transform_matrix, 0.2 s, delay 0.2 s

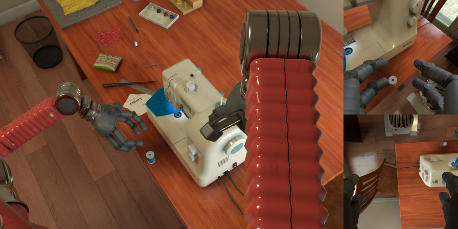R 471 -12 590, 0 0 -100, 0 100 0, 126, tips 18 -74 147, 18 74 147, -18 74 147, -18 -74 147. L 383 340 185, 54 -50 -68, -62 -78 8, 40, tips 18 28 147, 18 -28 147, -18 -28 147, -18 28 147. Camera 255 -187 1098, 24 49 -84, 86 -51 -6
right matrix: -1.000 0.000 -0.002 0.471 0.000 1.000 0.000 -0.012 0.002 0.000 -1.000 0.590; gripper: 0.126; thumb: 0.018 -0.074 0.147; index: 0.018 0.074 0.147; middle: -0.018 0.074 0.147; ring: -0.018 -0.074 0.147
left matrix: 0.568 -0.620 0.541 0.383 -0.377 -0.780 -0.499 0.340 0.731 0.080 -0.677 0.185; gripper: 0.040; thumb: 0.018 0.028 0.147; index: 0.018 -0.028 0.147; middle: -0.018 -0.028 0.147; ring: -0.018 0.028 0.147

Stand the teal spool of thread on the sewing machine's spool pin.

right matrix: -1.000 0.000 -0.001 0.471 0.000 1.000 0.000 -0.012 0.001 0.000 -1.000 0.590
left matrix: 0.426 -0.673 0.604 0.395 -0.386 -0.739 -0.552 0.336 0.818 0.001 -0.575 0.104; gripper: 0.041; index: 0.018 -0.028 0.146; middle: -0.018 -0.028 0.146; ring: -0.018 0.028 0.146
